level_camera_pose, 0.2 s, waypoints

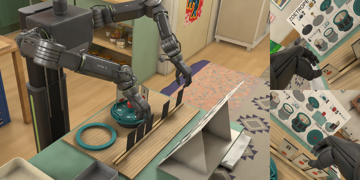R 57 805 1072, 0 100 0, 81 0 -59, 18, tips 12 24 105, 19 55 105, 5 55 106, -9 34 55, -18 33 50. L 257 799 1349, 0 100 -1, -81 0 58, 18, tips 13 -24 104, 20 -54 105, 6 -54 105, -8 -34 55, -18 -33 50. Base. Camera 943, 2 53 85, 100 -4 0
R514701518500600500581500441018t500500500i500500500m500500500r500500500l500500500 L564700587500600499419500558018t500500500i500500500m500500500r500500500l500500500 B500500500

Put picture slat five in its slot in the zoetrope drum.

R514710518501600500581500441017t500502499i500499500m500498499l501500499 Lt500499500i499501500r500500499
